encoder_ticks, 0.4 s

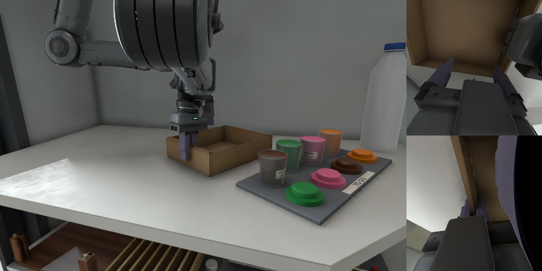R joints -11 11 -51 98 -26 -86 -20, 162 5 36, -9 -1 -100, 99 13 -9, 14. L joints -24 9 -31 116 12 -88 -64, 246 91 99, 1 -9 -100, -99 -13 0, 94. Torso joints 756. Base. Camera -125 -553 265, 50 82 -27, 85 -52 -3
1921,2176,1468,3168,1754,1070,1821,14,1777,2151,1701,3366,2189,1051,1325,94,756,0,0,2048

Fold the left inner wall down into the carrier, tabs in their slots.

1902,2152,1507,3156,1737,1055,1795,0,1708,2180,1695,3401,2191,1099,1333,94,756,0,0,2048
